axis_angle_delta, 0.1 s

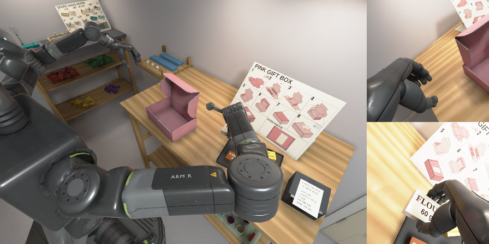R 572 -340 919, 0 0 -100, 100 1 0, 51, tips 16 15 124, 21 80 125, 4 81 125, -13 80 121, -28 78 109. L 564 253 1067, 6 -22 -97, -89 42 -15, 34, tips 15 -22 125, 21 -72 126, 4 -71 125, -13 -72 122, -28 -74 109. Base. Camera 12 -473 1530, 56 41 -72, 58 -81 0

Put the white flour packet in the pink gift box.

right position: -4.2 5.1 1.1; rotation: 0.00 0.01 -1.00 4.3; gripper: 3.6; thumb: 0.0 1.7 -0.3; index: 0.0 -1.0 -0.1; middle: 0.0 -0.4 -0.1; ring: 0.0 -0.2 0.1; little: 0.0 -0.1 0.0
left position: 0.0 0.0 0.0; gripper: 3.4; thumb: 0.0 0.0 -0.1; index: 0.0 0.0 -0.1; middle: -0.1 0.0 0.0; ring: 0.0 0.1 0.0; little: 0.0 0.0 0.0
base: 0.0 0.0 0.0
